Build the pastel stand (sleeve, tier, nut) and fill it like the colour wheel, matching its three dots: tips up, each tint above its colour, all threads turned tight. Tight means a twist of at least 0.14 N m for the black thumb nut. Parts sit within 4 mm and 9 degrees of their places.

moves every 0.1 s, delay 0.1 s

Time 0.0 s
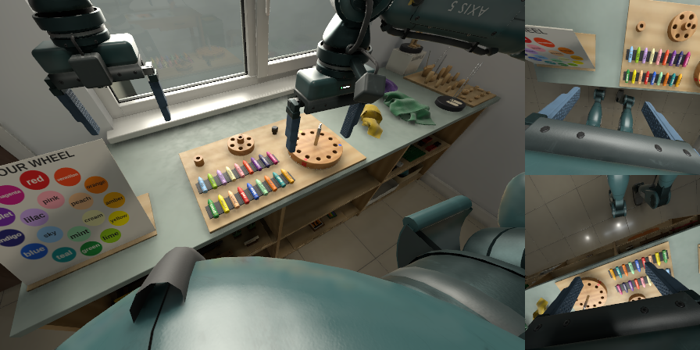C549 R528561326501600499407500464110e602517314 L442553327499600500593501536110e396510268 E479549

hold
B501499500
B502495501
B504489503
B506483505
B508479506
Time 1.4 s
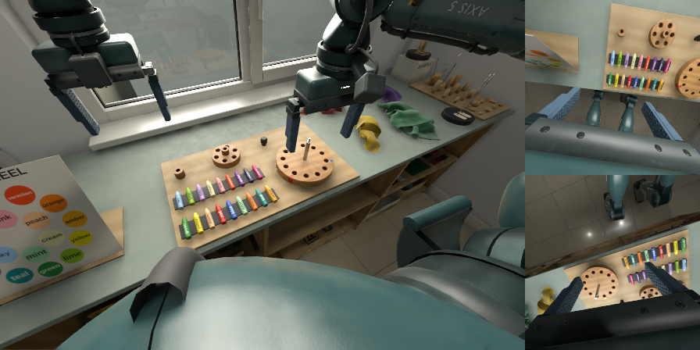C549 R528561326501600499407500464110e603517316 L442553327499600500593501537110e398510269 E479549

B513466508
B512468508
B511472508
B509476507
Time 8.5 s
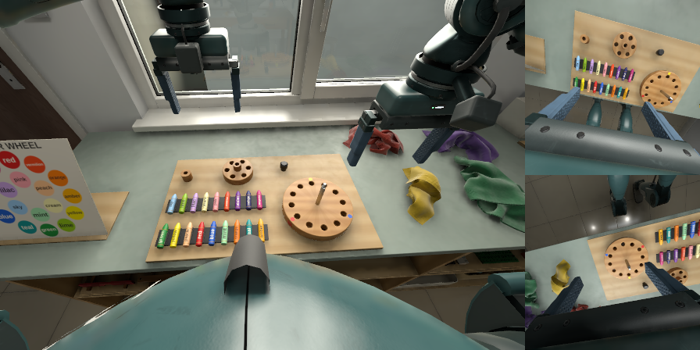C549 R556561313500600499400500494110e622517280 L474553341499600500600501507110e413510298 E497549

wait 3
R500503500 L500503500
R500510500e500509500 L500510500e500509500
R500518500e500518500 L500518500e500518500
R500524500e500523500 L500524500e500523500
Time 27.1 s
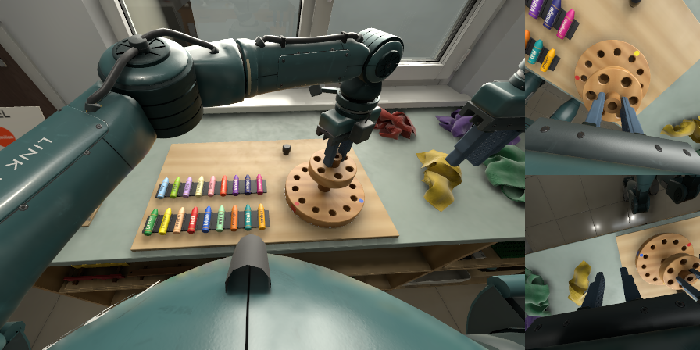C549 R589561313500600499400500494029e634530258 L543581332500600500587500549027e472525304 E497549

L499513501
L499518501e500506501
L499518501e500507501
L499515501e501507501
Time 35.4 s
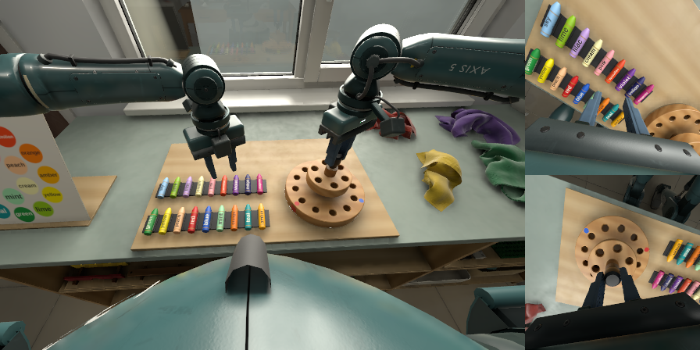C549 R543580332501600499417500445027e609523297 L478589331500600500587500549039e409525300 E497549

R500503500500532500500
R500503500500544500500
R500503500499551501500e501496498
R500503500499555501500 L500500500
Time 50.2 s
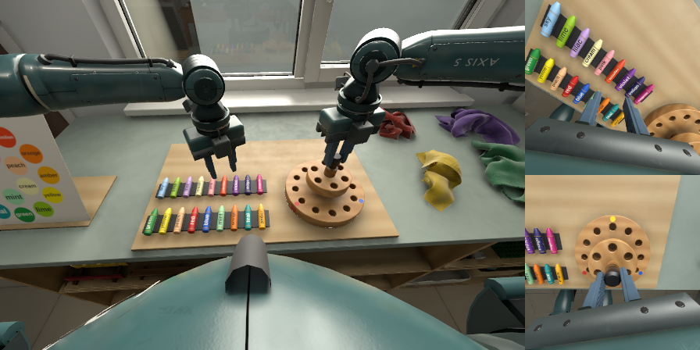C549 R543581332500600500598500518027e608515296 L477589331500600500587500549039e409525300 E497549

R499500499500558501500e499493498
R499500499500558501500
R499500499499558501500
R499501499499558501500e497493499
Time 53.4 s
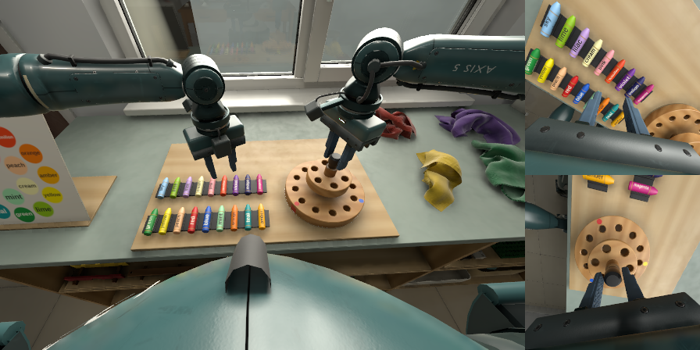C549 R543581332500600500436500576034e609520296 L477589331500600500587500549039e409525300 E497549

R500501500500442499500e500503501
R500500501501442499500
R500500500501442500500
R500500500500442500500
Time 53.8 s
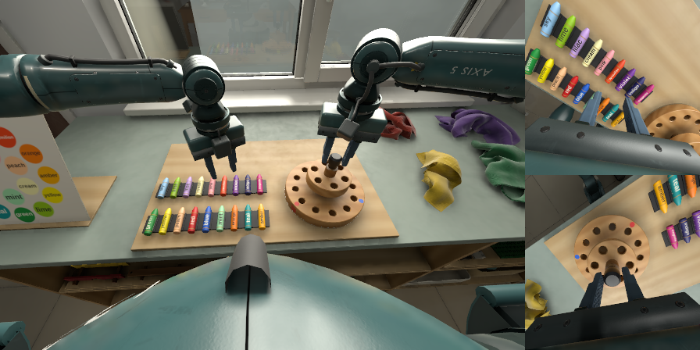C549 R543581332500600500401500511034e609522296 L477590331500600500587500549039e409525300 E497549

R500500500500444500500e499502501
R500500500500451500500
R500500500501461500485
R501500500501477500500
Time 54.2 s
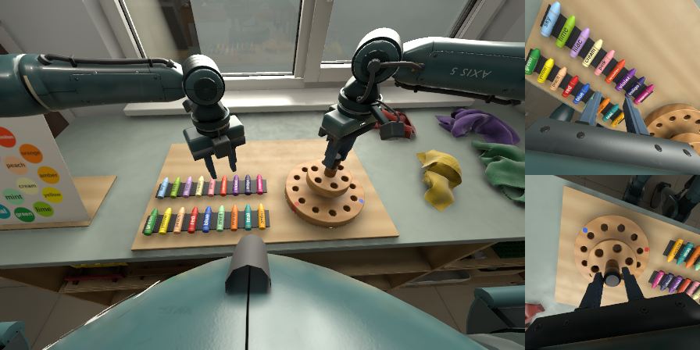C549 R543581332499600500425499434033e610524297 L477589331500600500587500549039e409525300 E497549

hold
R500500500500499499500
R500500500500503499500
R500500500500516500500
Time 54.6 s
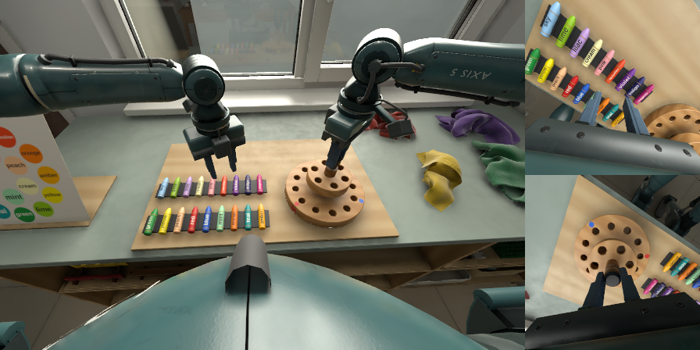C549 R543581332500600500429500430027e610524297 L477589331500600500587500549039e409525300 E497549

R500500500500531500490
R500500500499544500500e498493500
R500500500499553500500
R500500500499558500500
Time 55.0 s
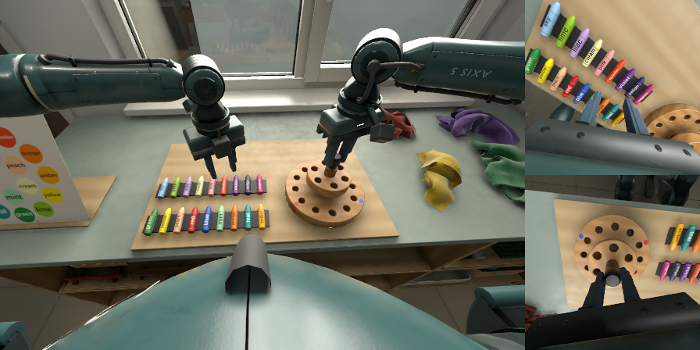C549 R543581332500600500404500473026e609523297 L477589331500600500587500549039e409525300 E497549

R500500500499558501500
R500500500499558501500e501495498
R500500500499558501500
R500500500500558501500
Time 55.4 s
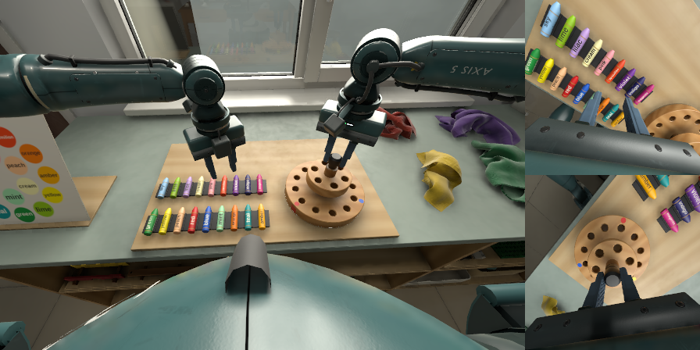C549 R543581332500600500423500564026e609520296 L477589331500600500587500549039e409525300 E497549

R500500500500558501500
R500500500500558501500e499495499
R500500500500558500500
R500500500499558500500
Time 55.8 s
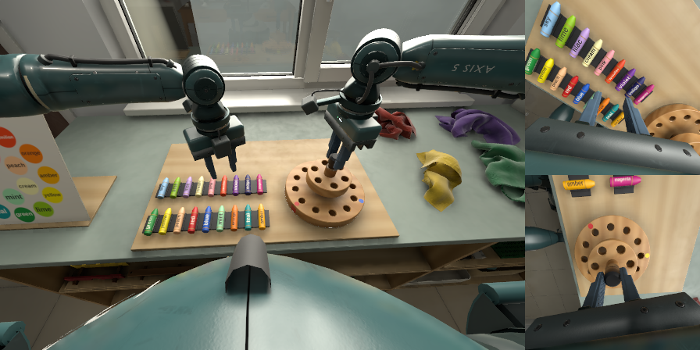C549 R543581332500600500499500600026e609519296 L477589331500600500587500549039e409525300 E497549

R499500500499558501500e499494499
R499500500499558501500
R499500500499558501500
R499500500499558501500
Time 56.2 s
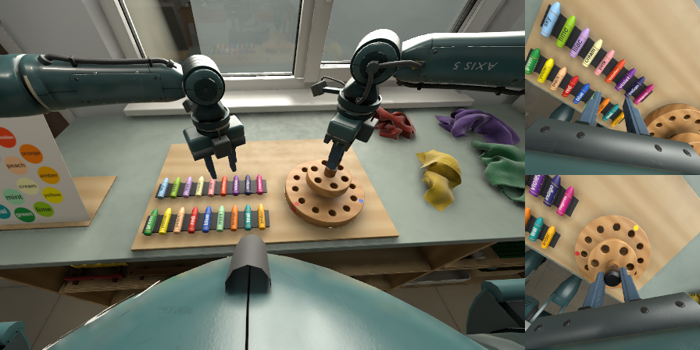C549 R543581332500600500568500574026e608517296 L477589331500600500587500549039e409525300 E497549

R499500500499558501500e498493499
R499500500499558501500
R499500500499558501500
R499500500499558501500
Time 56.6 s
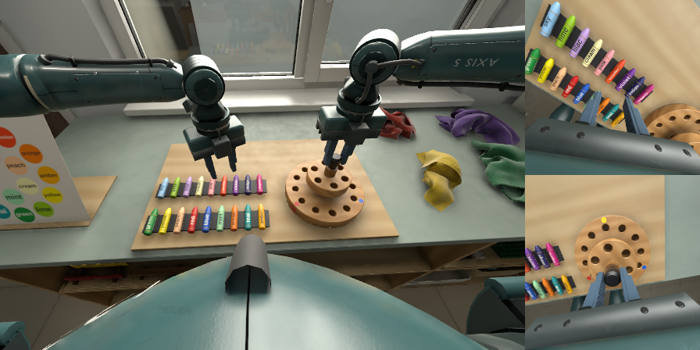C549 R543581332501600500599499486026e607514296 L477589331500600500587500549039e409525300 E497549

R499500500499558501500e499493498
R499500500500558501500
R499501500500558501500
R499501500500558501500e499493498
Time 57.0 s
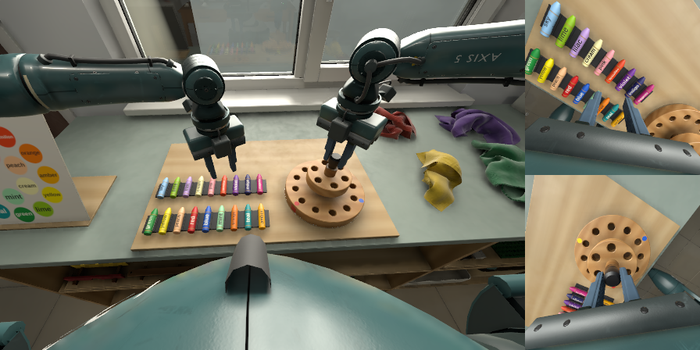C549 R543581332501600500562499422026e607512295 L477589331500600500587500549039e409525300 E497549

R499501500500556501500
R499501499500550501500
R499501499500540501500
R499501499500523501500
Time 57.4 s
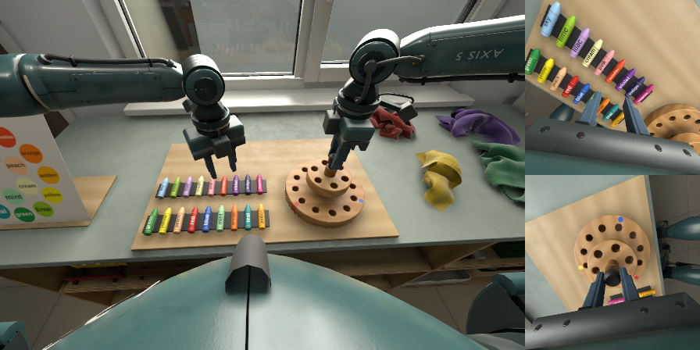C549 R543581332501600500483500401026e606509294 L477589331500600500587500549039e409525300 E497549

hold
hold
hold
R499500499500484501510e500500500
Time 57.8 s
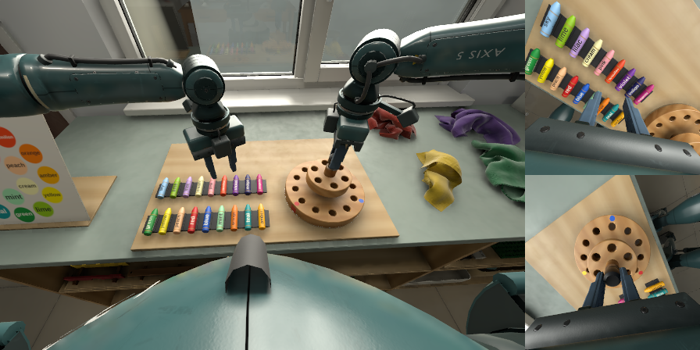C549 R543581332500600500476500403026e606509294 L477589331500600500587500549039e409525300 E497549

R499500499500467501508
R500500500501454500500
R501501500501446500500
R500500501501443500500
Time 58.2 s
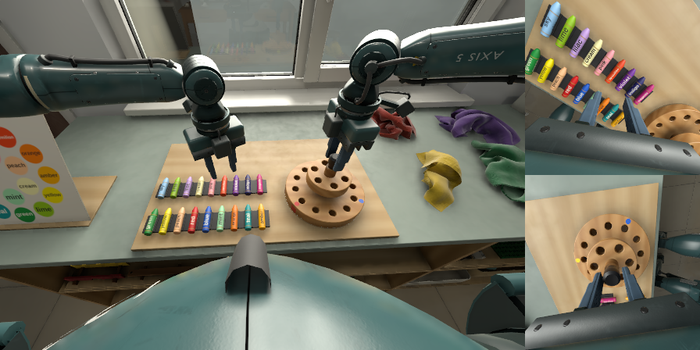C549 R543581332500600500538500407034e607511295 L477590331500600500587500549039e409525300 E497549

R500500500500442500500e501505501
R500500500500442500500
R500500500501442500500
R501500500501442500500
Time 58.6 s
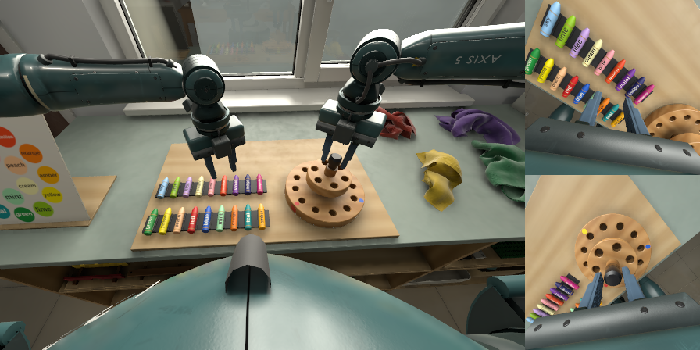C549 R543581332500600500591500458034e607513295 L477589331500600500587500549039e409525300 E497549

R501500500501442500500e502504500
R500500500501442500500
R500500500501442500500
R500500500500442499500
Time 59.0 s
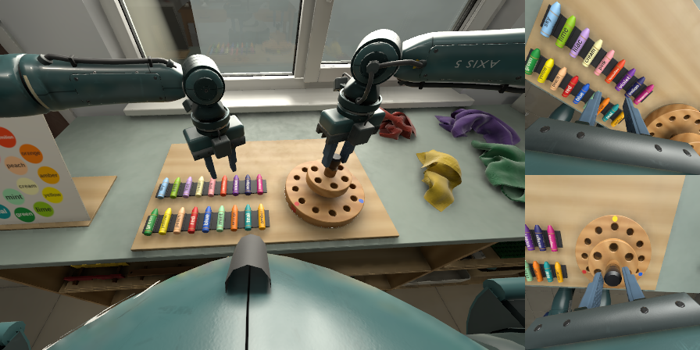C549 R543581332500600500586500552034e608516296 L477589331500600500587500549039e409525300 E497549

R500500501500442500500e500503501
R500500500500442500500
R500500500501442500500
R500500500501442500500
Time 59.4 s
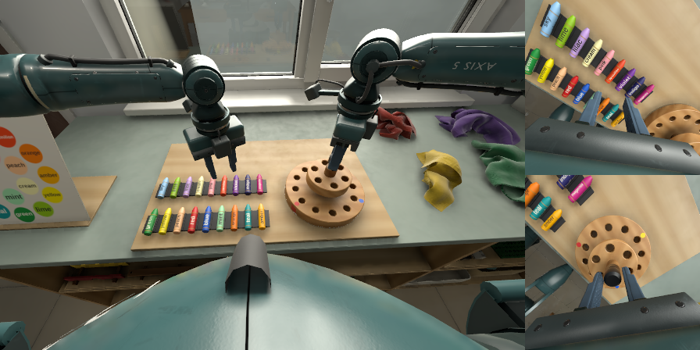C549 R543581332500600500527500596034e608518296 L477589331500600500587500549039e409525300 E497549

R500500500501442500500e501503500
R500500500501442500500
R500500500500442500500
R501500500500442499500
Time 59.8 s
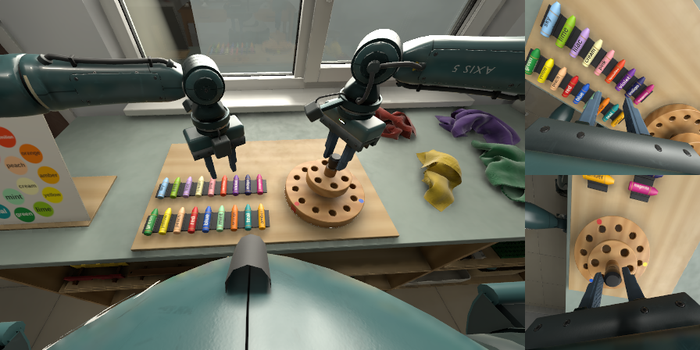C549 R543581332500600500435500576034e609521296 L477589331500600500587500549039e409525300 E497549

R501500501501443500500e500501500
R500500500501442500500
R500500500500442500500
R500501500500442499500
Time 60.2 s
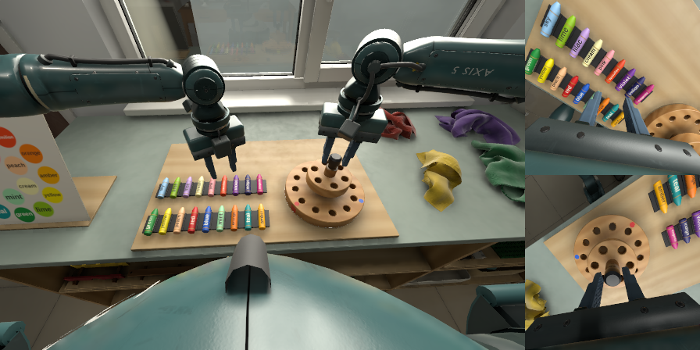C549 R543581332500600500401500511034e609521296 L477589331500600500587500549039e409525300 E497549

R500500500501444499500
R500500500501451500500e500501500
R500500500500460500480
R500500500500477500500
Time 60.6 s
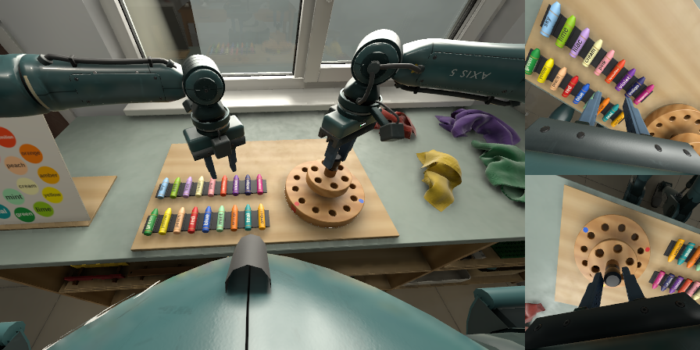C549 R543581332500600500425500434033e610523297 L477589331500600500587500549039e409525300 E497549

R500500500500492500500
hold
R500500500500503500500
R500500500500516500500
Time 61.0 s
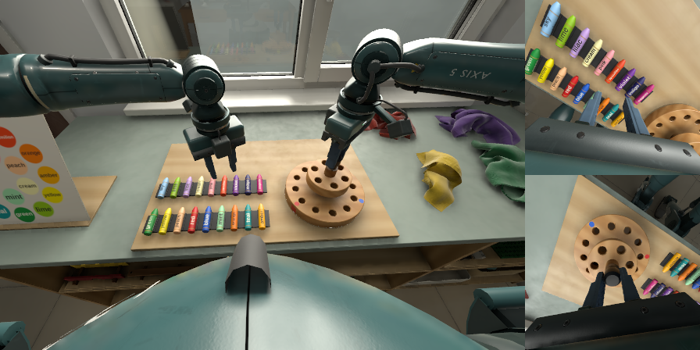C549 R543581332500600500430500429026e610524297 L477589331500600500587500549039e409525300 E497549

R500501500500531500500
R500501500499545500500
R500500500499553500500e500494499
R500501500499557500500
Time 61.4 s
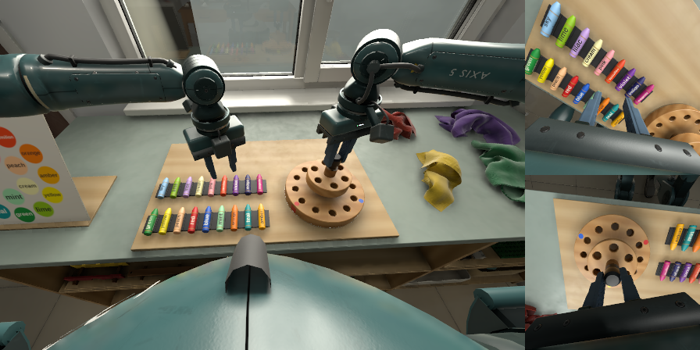C549 R543581332500600500404500473026e609524297 L477589331500600500587500549039e409525300 E497549

R500501500499558500500
R500501500499558501500
R500501500499558501500e499494499
R500501500500558501500
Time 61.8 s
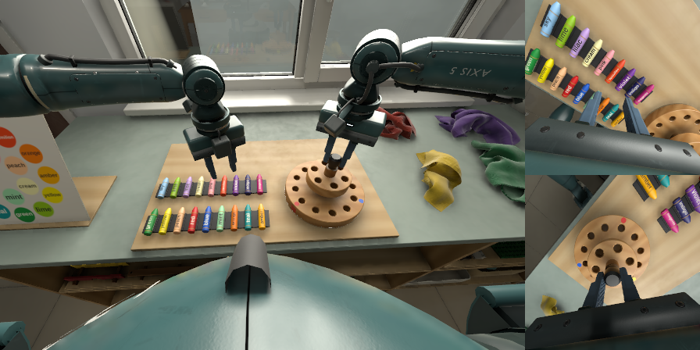C549 R543581332500600500416500555026e609522297 L477589331500600500587500549039e409525300 E497549

R500501500500558500500
R500501500500558500500
R499501500500558501500e499495499 L499500499500500500482
R499501500499558501500 L494502496500502500500
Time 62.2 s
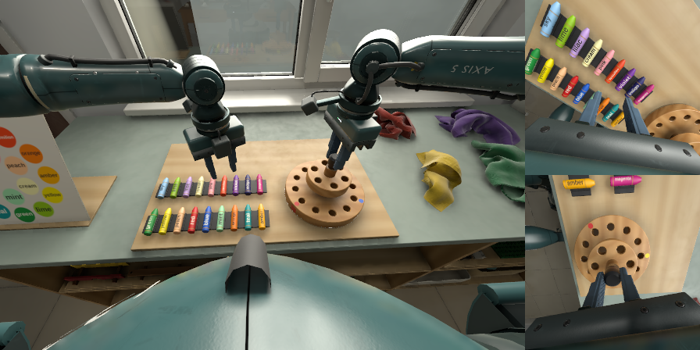C549 R543581332500600500498500600026e609519296 L477589330500600500587500549036e408525300 E497549

R499501500499558501500 L486504491500505500500
R499501500499558500500e498494500 L475506483500508500500
R499501500499558500500 L466508477500511500500
R499501500499558501500 L461510474500512500500
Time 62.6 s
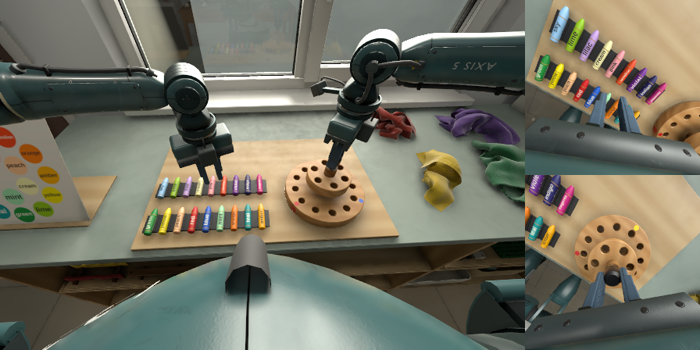C549 R543581332500600500567500574026e608517296 L470591325500600500591500541021e402526297 E497549

R499501500500558501500 L460511472500512500500e464503469
R500500500499559501500e498493499 L461510472500513500500
R499500499499560500500 L461510473500513500500
R499500500499559500500 L463514475499512501500
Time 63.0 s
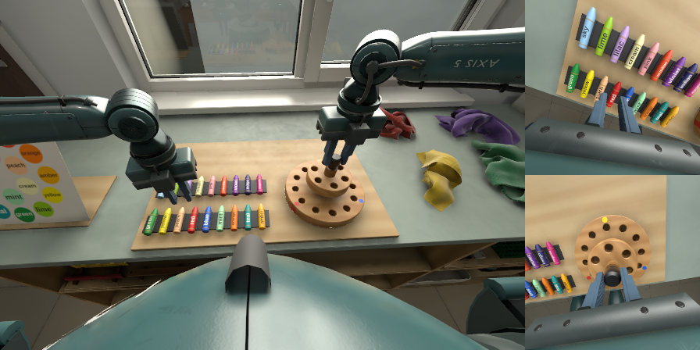C549 R543581332500600500599500487027e608514296 L451596312501600501598499520021e383529279 E497549

R499500500500559501500 L468518478499511501500
R499500500500559501500e498492498 L480518486500508501500
R499500500500559500500 L491517494500505500500
R500500501499559500500 L498511499
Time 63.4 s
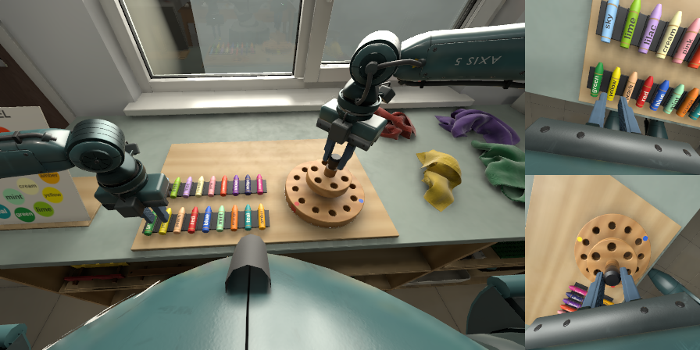C549 R543581332501600500555500417028e607511295 L441604305500600500600500507021e376533269 E497549

R500500500499558501500
R500500500500551501500e498492498
R500500500500542500500
R500500499500524500500
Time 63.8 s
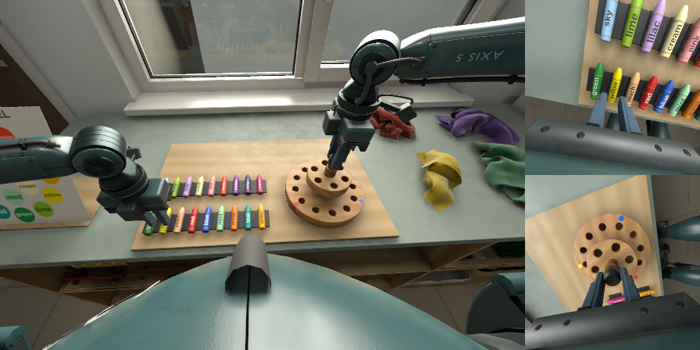C549 R543581332500600500485500401028e606509294 L441605305500600500600500507021e376533269 E497549

R501500499500509500500
hold
hold
R501500499499501500500 L500507500
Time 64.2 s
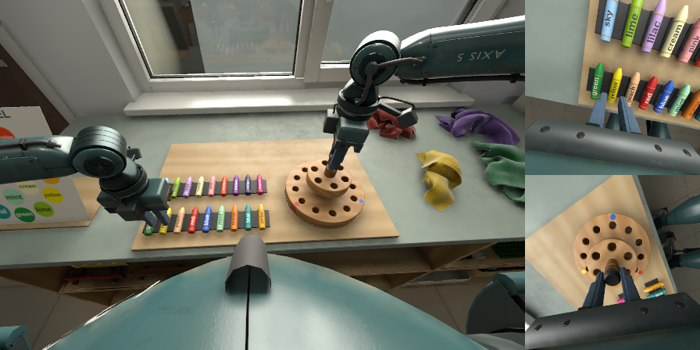C549 R543581332500600501478500402027e606509294 L441605305500600500600500507021e376533269 E497549

L500514500
L500516500
L500513500
L500509500
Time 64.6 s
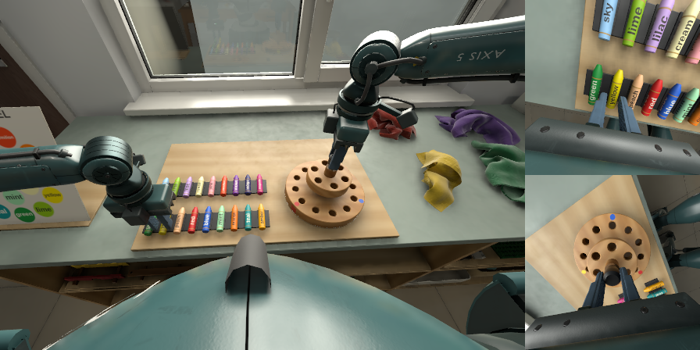C549 R543581332499600500477500403027e606509294 L441611305500600500600500507021e377536270 E497549

hold
hold
L500500500500500500489
hold
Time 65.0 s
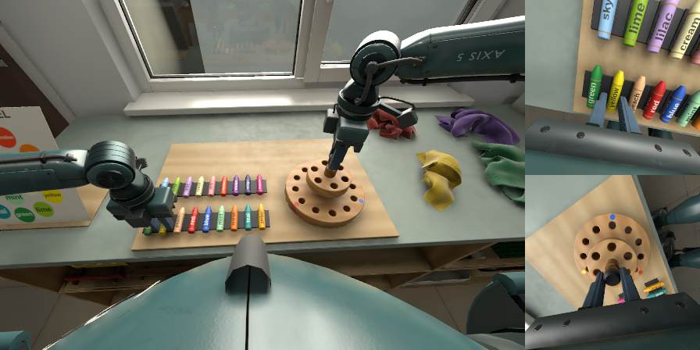C549 R543581332499600500477500403027e606509294 L441612305500600500600500507021e377536270 E497549

hold
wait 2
L500500500500500501494
L500500500500500501504
hold
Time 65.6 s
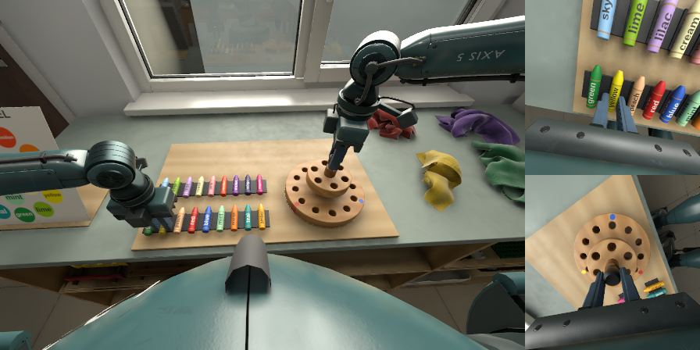C549 R543581332499600500477500403027e606509294 L441612305500600500600500507015e377536271 E497549

hold
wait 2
R500500499499500499511 L500494500502500500500
R501498499500499499500 L501487501504500500500
R501491500501494500500 L505480503507501499500
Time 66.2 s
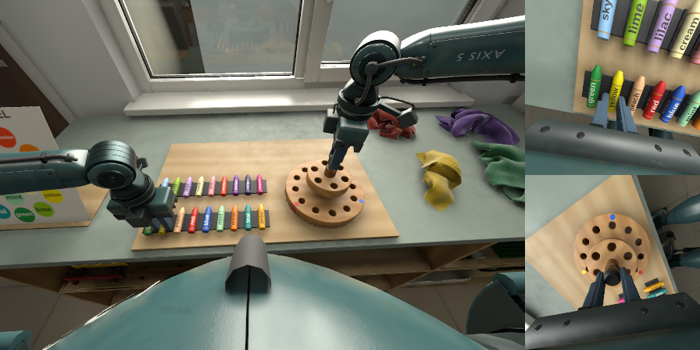C549 R543581332500600500477500403035e606508294 L441610305500600502600500507015e377535270 E497549

R499483500502487500506 L511476506511502499500
R495477501504475501500 L520479509513502500500e506490510
R491475502506463502500 L528484511514502500500e515490522
R489483502506456503500 L533486512514502500500
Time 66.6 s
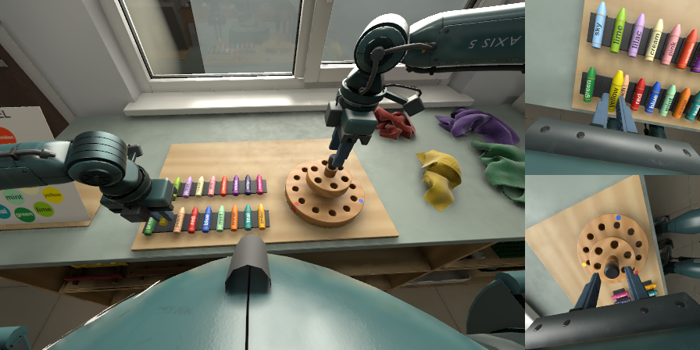C549 R542575332499600503497503400044e607507293 L446602308500599516600499505015e377533271 E497549

R487492502507452505500 L533487512514502499500
R485499502507450506500 L533487512514503499500
R484499501507450506500 L533486513515503500500
R483500501506450506500e501510503 L533486512515502500500
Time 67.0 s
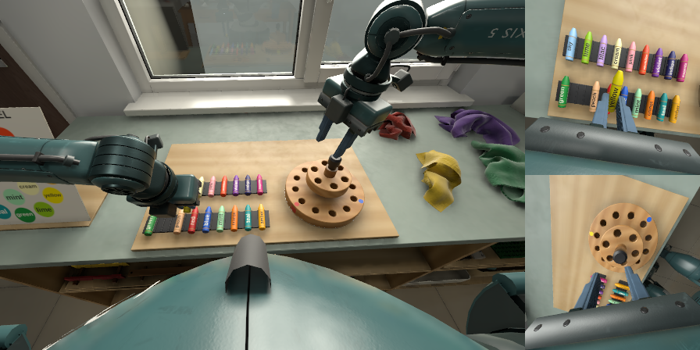C549 R535570333486599508568516429044e609512293 L462595314502592539600498500015e389530286 E497549

R483500500506451506500 L533486512514502499500
R483500499505451507500 L533486512514502499500e532494525
R483499498502450507500 L533485513515502500500
R484500497499450507500 L533485512515502500500
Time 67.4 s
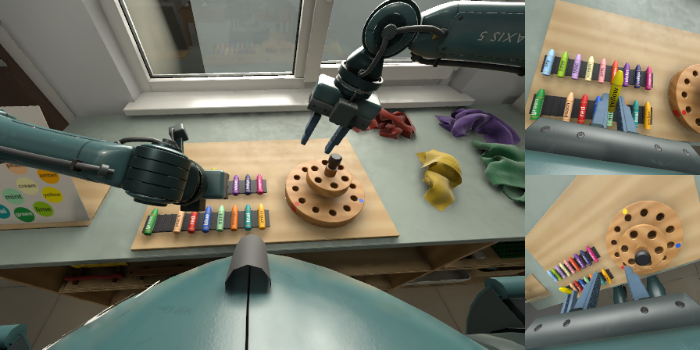C549 R528570333473596499596527494044e608516296 L477589319504582557600498497015e403528298 E497549

R485500497496450508500 L532485512515503499500
R486500496495450508500 L532485512515503499500
R487500496495450507500 L533485511514502500500e538495515
R488500497495450507500 L533485511514502500500e540493512
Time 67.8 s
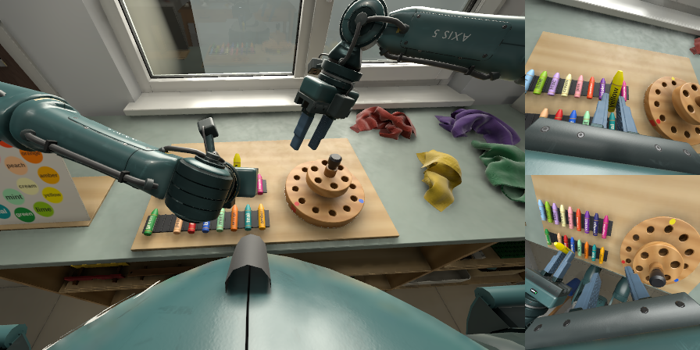C549 R522570331473592472572539557044e597523306 L491582324506567574600498493015e419527305 E497549

R489500497495451507500 L533485511514502500500e537495510
R489500498496458506500 L531488508512502500500e533498508
R489500499497468504500 L528491505509502499500e529499505
R486500501498482502500 L522495502
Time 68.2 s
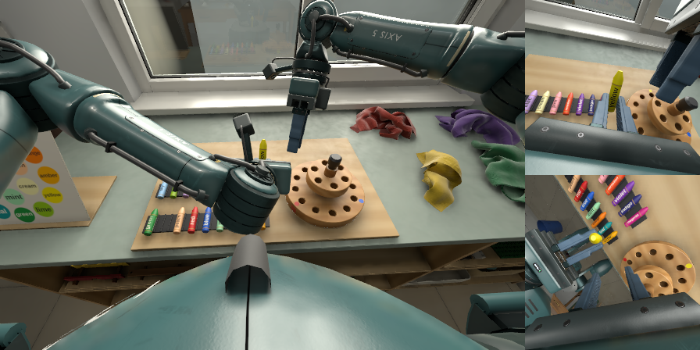C549 R517570330491587452519549585044e581526313 L505577328509552585599500490015e434526308 E497549

R482500502 L516498499
R487500501 L508500499
hold
L500500500
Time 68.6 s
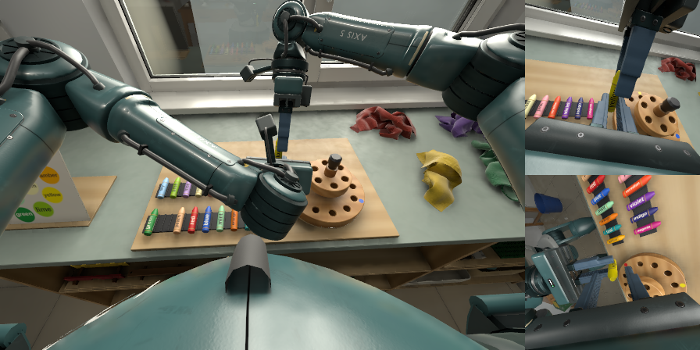C549 R511570331495586450509550586044e575526314 L510576328510550586599500489015e438526309 E497549

hold
hold
R498503500500500500492
R496506500
R497505500
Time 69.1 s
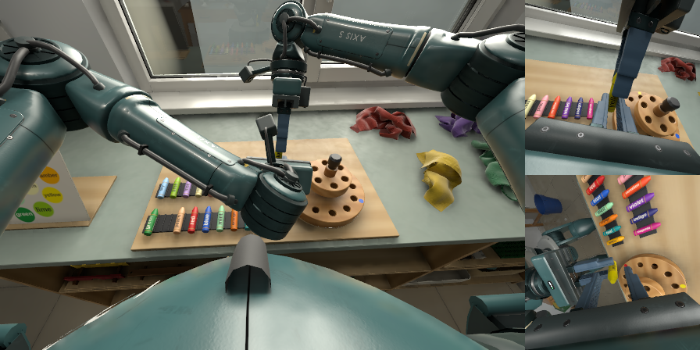C549 R510571331495587450509550586036e575526315 L510576328510550586599500489015e438526309 E497549

R499502500500500500475
R500500500
hold
R500499501
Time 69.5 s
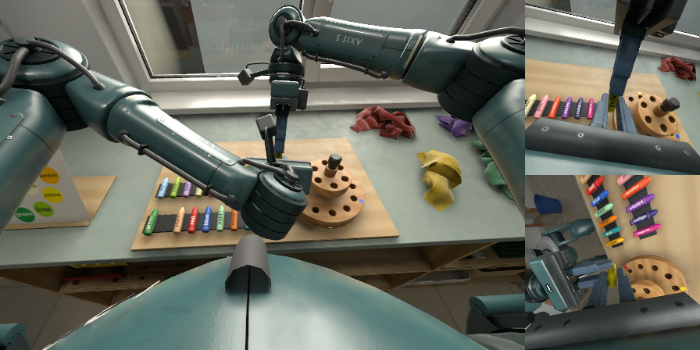C549 R510571331495586450509550586015e575527315 L510576329510550586599500489015e438526309 E497549

R500499501500500500494
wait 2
L500500499500500501510
L500500499500500501507
hold
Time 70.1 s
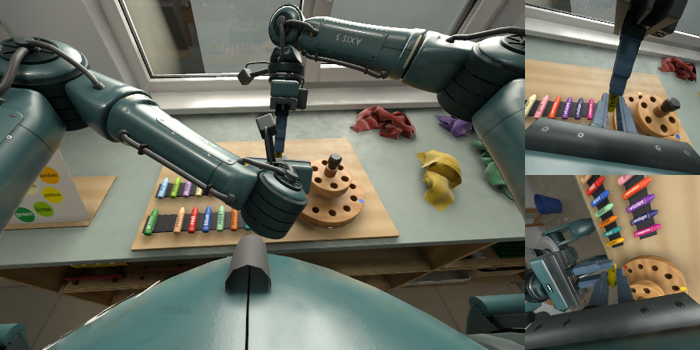C549 R510571331495586450509550586014e574527315 L510576328509551586599500489023e438526309 E497549

hold
R500500502 L500498497
R501499505 L499495492
R505500507502504499500 L489498492497499500500
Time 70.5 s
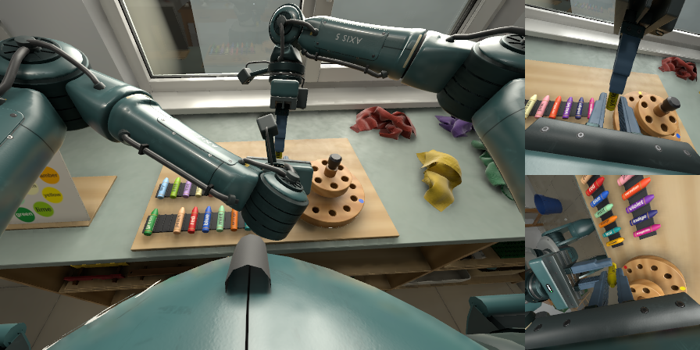C549 R510571331495586450509550586014e574527315 L510575327509550586599500489022e439526309 E497549

R512502510505510497500 L473507498490498500500e469499496
R517504511507515495500 L462514504485498500500e451501492
R518504512507517495500 L459515505484498500500e446503488
R519504512507517495500 L458515504483498500500e448503483
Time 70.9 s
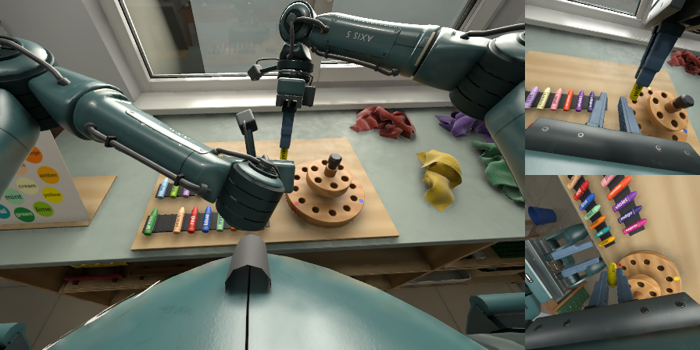C549 R514572335492590456523544587014e579525313 L500578327507561579600499491022e427526307 E497549

R520504512507516495500 L458515504483497500500
R520504511508516494500 L459514504483497500500
R519504511508517494500 L459514504483497501500
R520504512507517495500e515492491 L458514504483498501500e462502476
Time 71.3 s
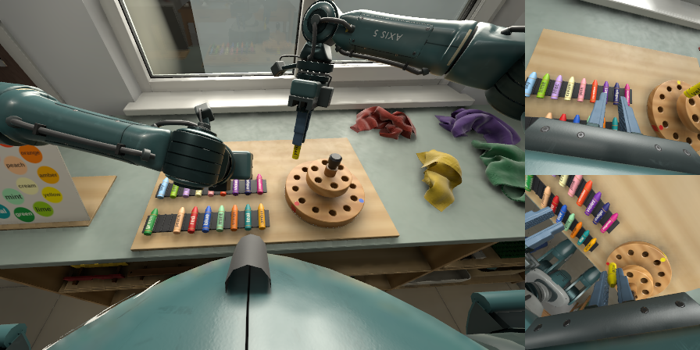C549 R523573340490595469547532583014e587523310 L482584328505579562600497496022e405528299 E497549

R520503512507516495500 L459514504484498500500e466501474
R520504512507516494500 L459514504484497500500
R519504512507517494500 L459513504483497501500
R519505511508517495500 L459513504483497501500
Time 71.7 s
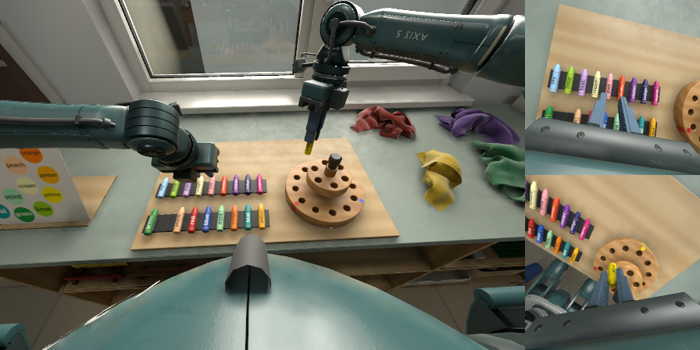C549 R532575346492598482568519571014e594520307 L464590330502591541600497500022e391529288 E497549

R517507510508516495500 L459513503483498501500
R515513509507515495500 L461515502484498500500
R513522508506513495500 L465517502484497500500
R510527506504510497500 L475519502486498501500e501503501
